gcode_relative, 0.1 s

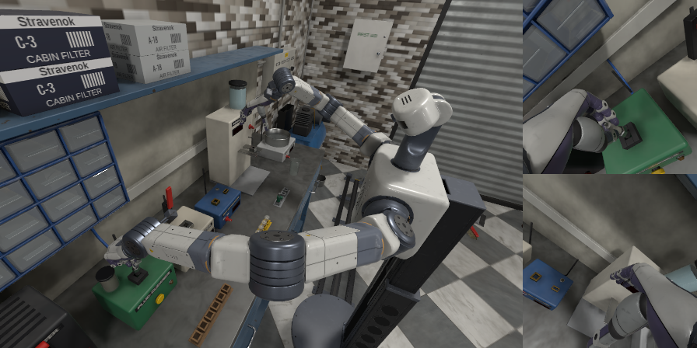R 611 -129 441, 0 0 -100, 100 0 0, 96, tips 15 -12 123, 21 106 124, 4 106 125, -13 107 122, -28 104 102. L 695 483 213, 5 0 -100, -100 0 -5, 1, tips 14 -40 124, 24 -57 125, 6 -55 125, -10 -43 56, -22 -42 51. Camera 218 728 848, 30 -76 -57, -91 -41 7

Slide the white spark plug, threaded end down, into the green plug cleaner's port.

T2 G91 G1 X0.3 Y1.0 Z1.3 A0.0 B0.0 C0.0 S0.0
T2 M100 (thumb) -0.7 1.7 0.9
